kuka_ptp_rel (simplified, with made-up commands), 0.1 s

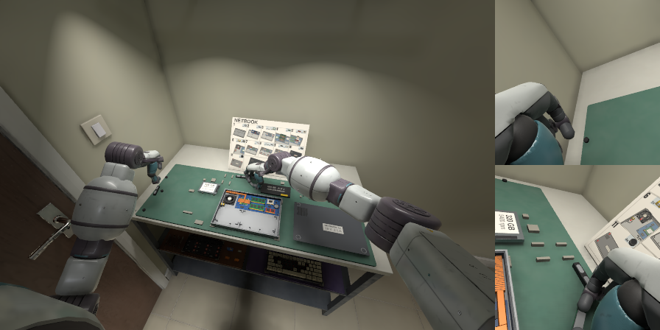R joints 72 13 -81 62 76 -41 -3, 780 142 11, -12 12 -99, 66 75 1, 12, tips 24 34 134, 26 79 136, 9 54 84. L joints 19 31 16 109 18 -83 18, 624 549 147, 7 3 -100, -90 -43 -7, 32, tips 24 -22 137, 24 -94 138, 9 -55 93. Torso joints 553. Base. Head 13 41. Camera 131 19 721, 74 17 -65, 22 -98 0

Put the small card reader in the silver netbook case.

R: PTP_REL {A1 0.20, A2 0.19, A3 0.07, A4 0.47, A5 -0.15, A6 -0.27, A7 0.38}
R: GRIP(0.0)
L: GRIP(32.5)
